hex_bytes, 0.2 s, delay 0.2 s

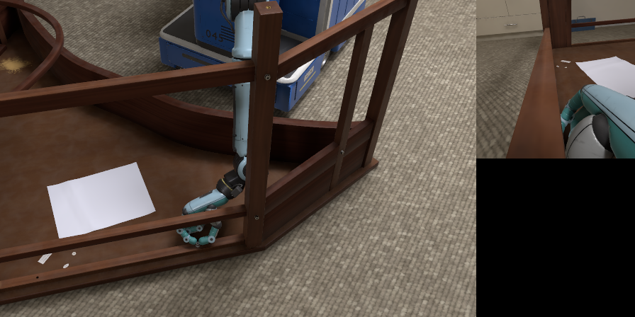R -86 1241 857, -6 79 -61, -100 0 9, 0, tips 20 43 128, 22 65 130, 8 53 75, -12 51 67, -26 50 61. Camera 1287, 2 72 69, 100 -2 0

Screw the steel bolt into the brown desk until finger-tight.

80C7F780095F801665F927FF7E08017F48247FF800800800800800800800800800
